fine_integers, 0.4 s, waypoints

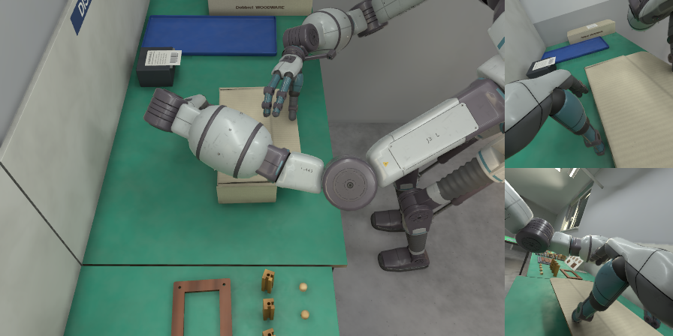R 595 99 957, 13 74 -66, 42 56 72, 119, tips 23 -14 151, 30 130 153, 6 130 155. L 799 93 875, -30 0 -95, -9 100 2, 119, tips 21 14 151, 30 -129 154, 6 -130 155. Base. Camera 673 900 1790, 0 -59 -80, -100 0 0
59523,9933,95732,-6878,-27222,-12745,11900,2273,-1415,15096,2988,12977,15341,577,13025,15465,79917,9348,87460,1318,-28296,-139,11900,2126,1352,15150,2980,-12935,15368,583,-12993,15455,0,0,0

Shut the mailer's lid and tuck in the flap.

59844,9838,94984,-7701,-27215,-12396,11830,2476,-815,15246,2980,13014,15386,584,12966,15455,79947,9224,87510,1313,-28299,-125,11857,2139,1291,15202,2975,-12954,15366,587,-12936,15451,10,-7,-1
